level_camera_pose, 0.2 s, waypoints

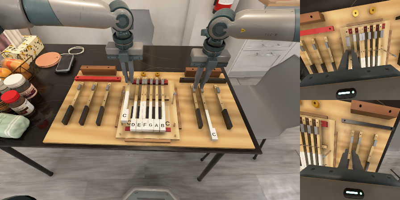R 214 454 446, -1 100 0, 100 1 -3, 16. L -92 441 470, 0 100 -1, 100 0 -3, 11. Base. Head 2 51. Camera 565, 0 78 62, 100 0 0
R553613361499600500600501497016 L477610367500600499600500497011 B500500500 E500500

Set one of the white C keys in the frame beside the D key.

R564620360500600500600500497016 L478617367500600500600500497000
